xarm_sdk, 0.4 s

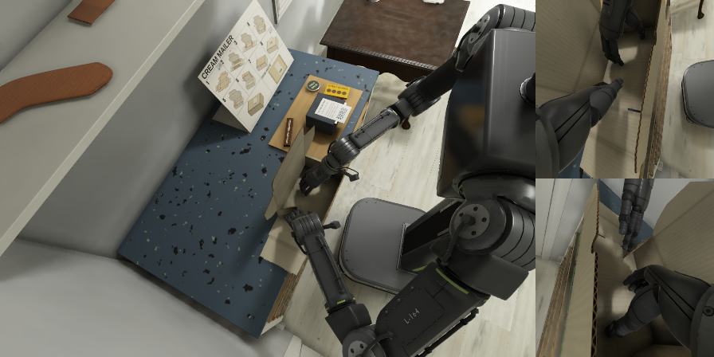R 389 24 814, 5 -4 -100, 70 71 1, 70, tips 11 -2 104, 18 81 105, 3 79 105, -10 81 102, -23 81 89. L 371 197 844, -22 26 -94, -60 72 34, 24, tips 46 -87 62, 22 -119 84, 4 -129 85, -15 -122 82, -34 -103 72. Base. Camera 313 391 1759, 25 -34 -91, -94 -31 -14
right.set_servo_cartesian([388.5, 24.2, 813.9, 179.5, 3.9, 135.5])
right.set_gripper_position(737)
right.move_thumb(11.2, -2.5, 104.5)
right.move_index(18.0, 81.3, 105.3)
right.move_middle(3.2, 78.6, 104.8)
right.move_ring(-10.4, 81.0, 102.4)
right.move_little(-23.3, 81.3, 89.2)
left.set_servo_cartesian([371.1, 196.7, 844.0, 160.1, 0.1, -140.3])
left.set_gripper_position(254)
left.move_thumb(46.2, -87.3, 62.3)
left.move_index(22.1, -118.7, 83.9)
left.move_middle(4.2, -129.2, 85.0)
left.move_ring(-14.8, -121.6, 81.9)
left.move_little(-33.5, -103.1, 71.6)
base.move(0.0, 0.0, 0.0)

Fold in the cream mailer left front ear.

right.set_servo_cartesian([387.2, 22.0, 803.7, 180.0, 3.9, 135.5])
right.set_gripper_position(713)
right.move_thumb(12.6, 0.0, 104.7)
right.move_index(17.9, 79.0, 105.6)
right.move_middle(3.0, 79.7, 105.6)
right.move_ring(-10.3, 80.4, 102.3)
right.move_little(-23.4, 81.4, 89.3)
left.set_servo_cartesian([312.3, 269.9, 900.1, 160.5, -0.2, -147.3])
left.set_gripper_position(260)
left.move_index(22.0, -119.9, 82.4)
left.move_middle(3.6, -129.0, 85.8)
left.move_ring(-15.0, -121.2, 82.1)
left.move_little(-33.5, -103.5, 71.1)
